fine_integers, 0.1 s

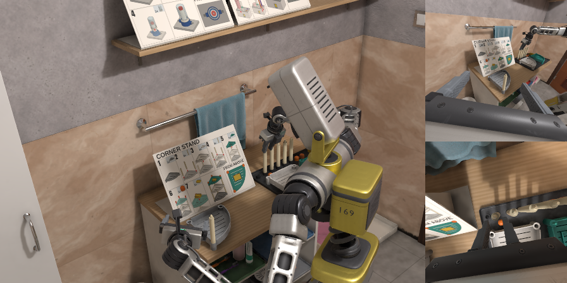R 458 -436 152, 33 -13 -93, -37 -93 0, 28. L 356 320 294, 48 -84 -24, -88 -45 -17, 110. Base. Camera -363 1192 1171, 50 -73 -47, -84 -54 -6
45755,-43580,15178,29667,-5751,5495,2781,35620,31984,29350,17431,-12353,15095,11000,0,0,0

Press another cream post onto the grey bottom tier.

46524,-43858,13042,29663,-5753,5509,2781,35637,31975,29346,17433,-12352,15094,11000,1,0,4
